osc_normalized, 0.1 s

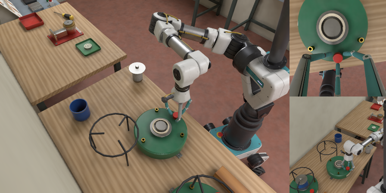R 481 -25 82, 0 0 -100, -34 -94 0, 42, tips 0 -27 200, 24 14 199, -24 14 199. Base. Camera 802 475 938, -20 -60 -78, -95 32 -1

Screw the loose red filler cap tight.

[0.001, -0.004, 0.000, 0.001, 0.001, -0.102, 0.60, 0.000, 0.029, 0.000, -0.022, -0.012, 0.000, 0.022, -0.012, 0.000, 0.000, 0.000, 0.000]
